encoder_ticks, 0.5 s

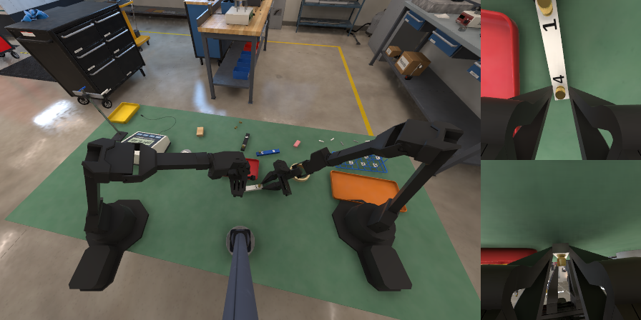R joints 47 16 137 107 42 -149, 224 -101 867, -12 82 -57, -99 -15 -1, 19. L joints 73 33 80 0 68 159, 207 5 880, 0 1 -100, -100 6 0, 21. Head 0 55. Camera -88 0 1508, 57 0 -82, 0 -100 0
2584,2233,3604,3270,2531,355,19,2873,2421,2953,2045,2825,3859,21,2048,2674

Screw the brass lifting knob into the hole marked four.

2584,2233,3604,3270,2531,355,9,2873,2421,2953,2044,2824,3917,11,2048,2674
